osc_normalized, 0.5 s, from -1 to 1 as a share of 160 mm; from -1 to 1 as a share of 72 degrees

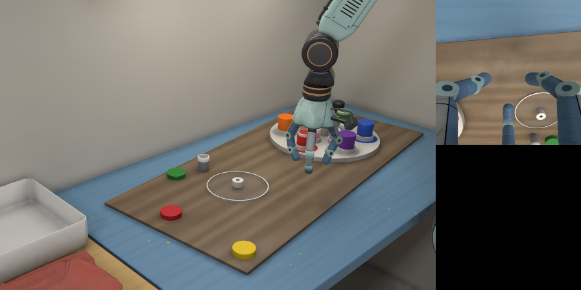R 314 116 92, 1 -1 -100, 57 82 0, 58, tips 0 -37 147, 32 18 146, -32 18 146. Base. Camera -228 1122 628, 57 -71 -41, -78 -63 1

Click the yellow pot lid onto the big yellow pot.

[-0.073, 0.736, -0.029, 0.000, 0.000, 0.000, 0.18, 0.000, 0.000, 0.000, 0.000, 0.000, 0.000, 0.000, 0.000, 0.000, 0.000, 0.000, 0.000]
